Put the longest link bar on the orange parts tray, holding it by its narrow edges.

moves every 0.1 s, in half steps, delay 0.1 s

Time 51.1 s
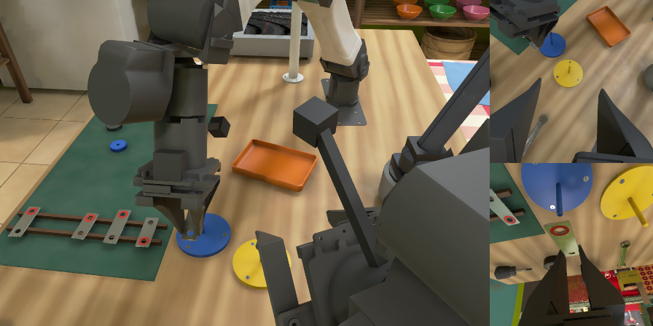C539 R486595335499588453599494486019 L514574317471566569593501538075

R558484569497470500500
R566488583497466500500
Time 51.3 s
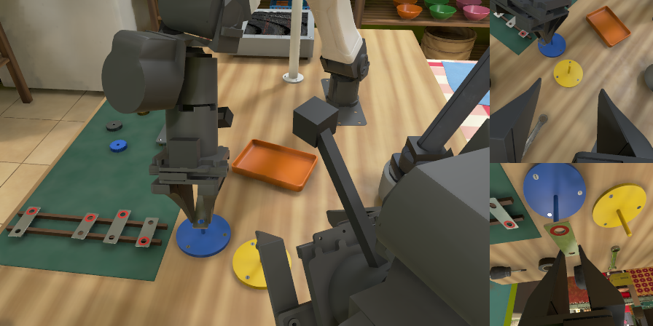C539 R490594340502588453600494492019 L514574316471566569593501538075

R569496592497464500500
R570506593494464500500
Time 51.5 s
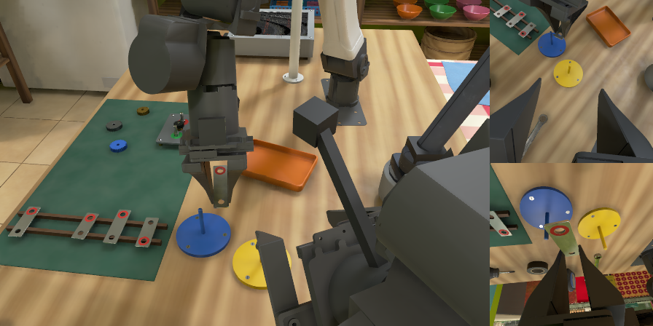C539 R496593348508588453600494504019 L514574317471566569593501538075

R568514593492462500500
R566524592490462498500
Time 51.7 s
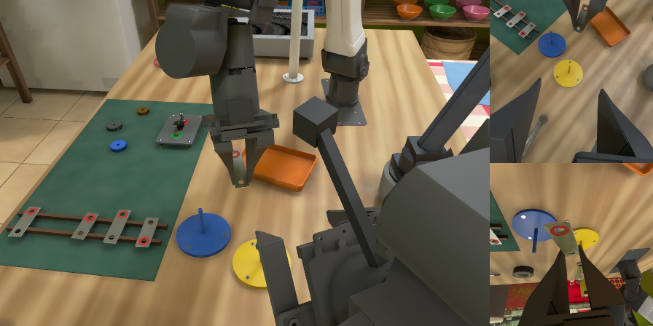C539 R503593357513588454598494516019 L514574317471566569593501538075

R559532584487464498500
R548538570482468495500
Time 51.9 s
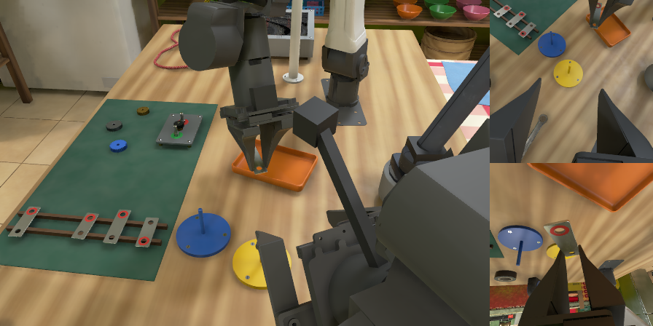C539 R510595366520586453595494530019 L514574316471566569593501538075

R537540553479472495500
R526540536477478494500
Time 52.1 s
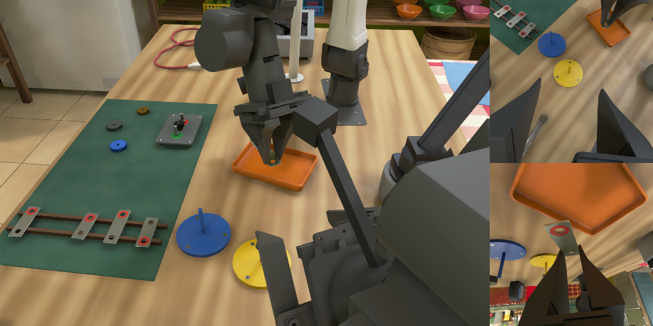C539 R515599374527583452591494541019 L514574317471566569593501538075

R519538523480484494500
R510530510485490495500
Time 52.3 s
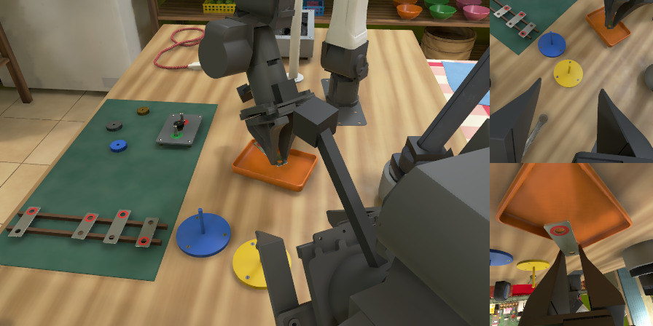C539 R518604378533579448587496548019 L514574317471566569593501538075

R504524504489494497500
R503518503
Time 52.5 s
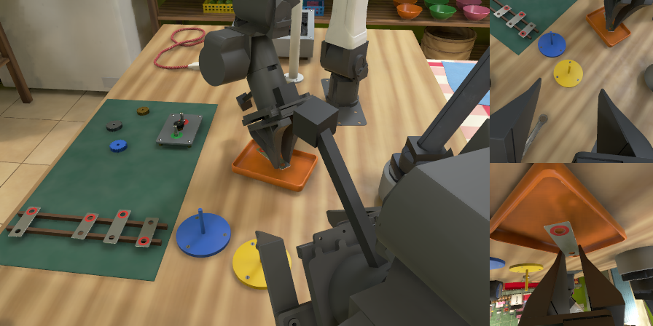C539 R519607380536576446585497552019 L514574317471566569593501538075

R501516501
hold
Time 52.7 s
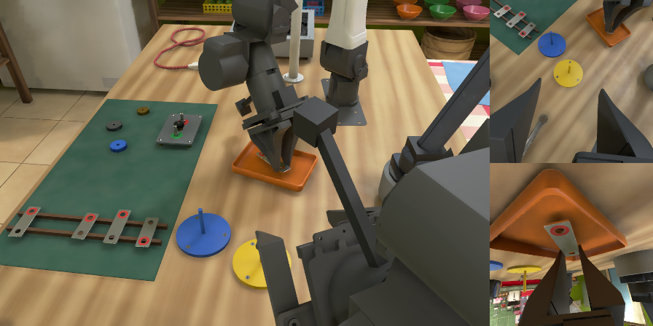C539 R519608380537575444585498553019 L514574316471566569593501538075

hold
R501508499
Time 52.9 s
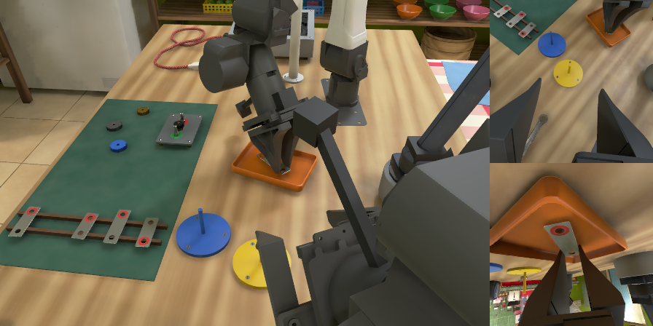C539 R519609380537575444585498553019 L514574317471566569593501538075

R501510499499500499510
R500510500499500499508
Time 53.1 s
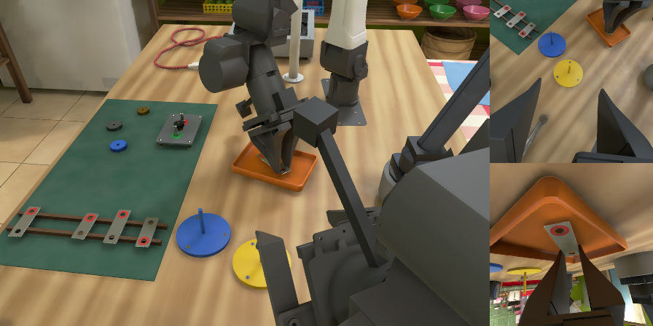C539 R519609380537574444585498553022 L514574317471566569593501538075

R504508504
R504494504506500500500
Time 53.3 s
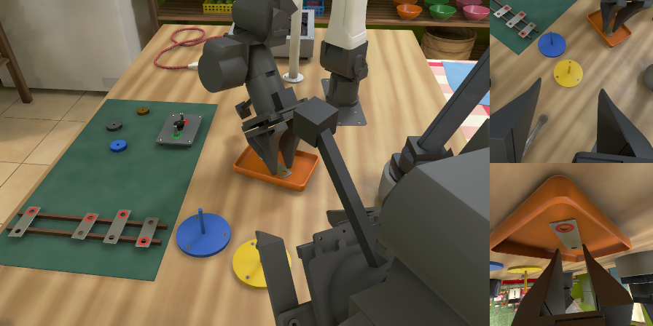C539 R519609379537574443585499553027 L514574317471566569593501538075

R503476506508500503515
R494450511511500506500
